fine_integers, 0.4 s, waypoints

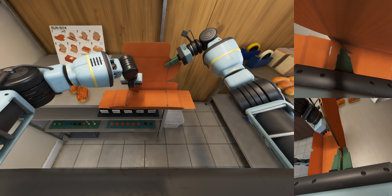R 679 -114 1017, -1 81 -59, 100 -1 -3, 3. L 639 82 894, 43 2 -90, 0 -100 -2, 0. Base. Head 0 50. Camera 188 -1 1314, 64 0 -77, 0 -100 0
67869,-11397,101736,-16650,-16269,-8168,254,63919,8183,89403,-30436,114,-6805,0,0,0,0,-16,8739

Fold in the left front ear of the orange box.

67783,-11413,100944,-16790,-16433,-7924,0,54924,11197,93403,-30318,148,-6779,2800,-17,3,-1,15,8731
